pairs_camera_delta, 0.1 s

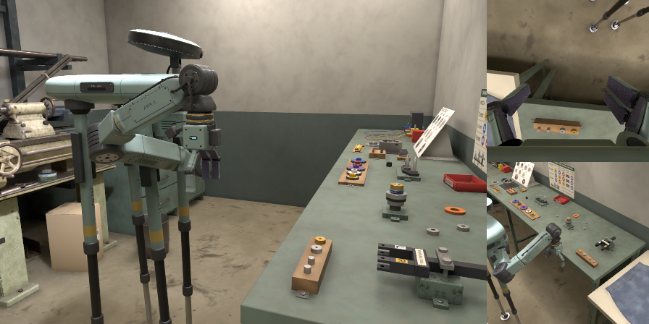R -99 57 855, 0 98 20, 25 -19 95, 120. Base. Camera 1241, 0 -98 -20

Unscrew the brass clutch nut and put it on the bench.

position x=+0 y=+0 z=+0 | base forward=+28 left=+39 turn_left=-0.7
